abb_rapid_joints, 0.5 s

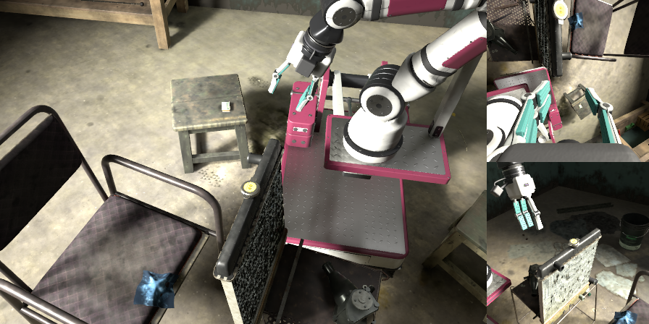R joints 112 -34 40 126 14 64 -68, 494 -248 1068, -5 -32 -95, -16 -93 33, 62. Torso joints 274. Camera 1231 -218 1696, -63 -12 -77, -17 98 -1
MoveAbsJ [111.7,-34.0,40.0,126.0,14.4,64.2,-68.3], vmax, fine, tool0;
g_MoveTo 61.9;
Set_torso [274.0];

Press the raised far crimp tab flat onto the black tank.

MoveAbsJ [110.9,-34.2,37.3,127.4,13.8,63.5,-70.2], vmax, fine, tool0;
Set_torso [220.1];
